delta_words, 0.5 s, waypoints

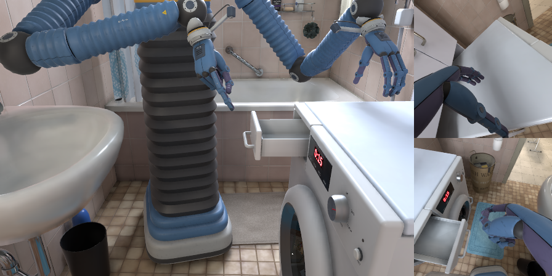R 63 215 825, 56 80 20, -25 40 -88, 0, tips 35 90 107, 30 119 142, 5 31 68, -9 29 61. L 476 225 874, 0 100 0, -20 0 98, 116, tips 15 27 139, 23 -111 142, 6 -111 142, -11 -111 137. Camera 1135, -1 40 92, 100 2 0

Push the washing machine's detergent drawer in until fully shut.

R right 32 down 52 away 81 tipaway 12 cw 17 tipright 4t501500501i500500500m500499501r500500500 L right 0 tipaway 0
